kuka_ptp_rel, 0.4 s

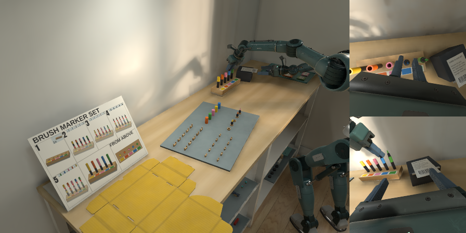R joints 79 -9 -114 47 -45 -16 -34, 654 209 108, 67 72 -18, 73 -68 0, 110. L joints 96 -4 108 48 -91 -55 147, 693 441 135, 48 13 -87, 26 -97 0, 25. Torso joints 352. Base. Camera -836 1264 795, 82 -23 -53, -27 -96 0

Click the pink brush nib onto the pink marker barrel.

R: PTP_REL {A1 0.17, A2 0.06, A3 -0.11, A4 0.21, A5 0.32, A6 -0.09, A7 -0.14}
L: PTP_REL {A1 5.84, A2 -4.20, A3 1.58, A4 12.03, A5 -0.31, A6 -1.03, A7 -5.87}
